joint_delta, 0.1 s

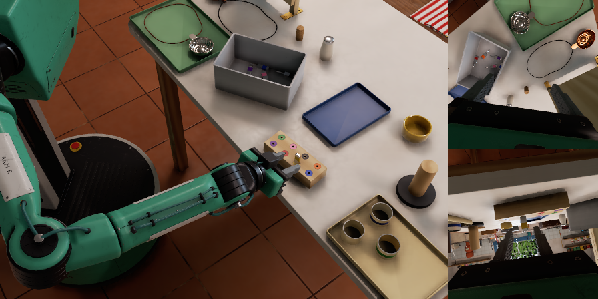R joints 76 56 -91 94 106 -18 -27, 722 -218 77, 59 66 -47, -74 67 0, 39. L joints 114 48 -98 99 -73 98 -129, 579 264 272, 0 0 -100, 0 100 0, 110. Torso joints 553. Camera 671 -878 1003, -9 59 -80, 99 11 -2

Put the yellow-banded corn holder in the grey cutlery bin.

R499494499495497502502500
